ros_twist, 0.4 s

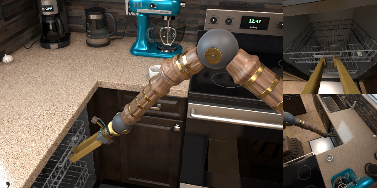R 191 1176 668, -10 75 -66, 99 13 0, 31. Camera -734 638 1667, 82 18 -54, 22 -98 0

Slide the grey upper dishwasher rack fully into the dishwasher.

twist: {linear: {x: 0.000, y: 0.041, z: 0.000}, angular: {x: 0.02, y: -0.01, z: -0.01}}
gripper: {position: 0.031}
